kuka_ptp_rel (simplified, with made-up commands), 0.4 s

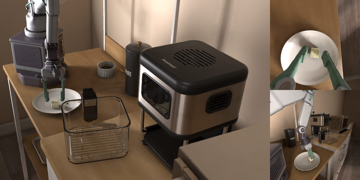R joints 49 57 147 8 -39 -168, 180 -238 802, 11 -25 -96, -93 -37 0, 44. Camera 782 -1328 1548, -21 84 -50, 96 26 4

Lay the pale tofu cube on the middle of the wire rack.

PTP_REL {A1 -1.23, A2 7.30, A3 -0.99, A4 0.88, A5 -8.14, A6 0.58}
